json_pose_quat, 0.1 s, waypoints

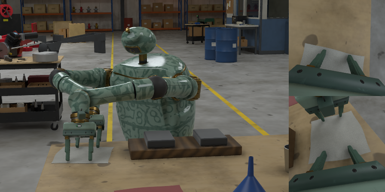R 611 111 897, 56 42 -71, 59 -80 0, 68. L 744 207 897, 34 26 -90, 61 -79 -1, 68. Camera 1820 1398 1402, -76 -63 -18, -64 77 -2
{"right": {"position": [0.611, 0.111, 0.897], "rotation": [0.119, -0.879, -0.289, -0.361], "gripper": 0.068}, "left": {"position": [0.744, 0.207, 0.897], "rotation": [0.073, -0.925, -0.312, -0.206], "gripper": 0.068}}

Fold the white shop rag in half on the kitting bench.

{"right": {"position": [0.612, 0.111, 0.892], "rotation": [0.117, -0.881, -0.290, -0.355], "gripper": 0.058}, "left": {"position": [0.745, 0.207, 0.893], "rotation": [0.075, -0.926, -0.311, -0.202], "gripper": 0.058}}
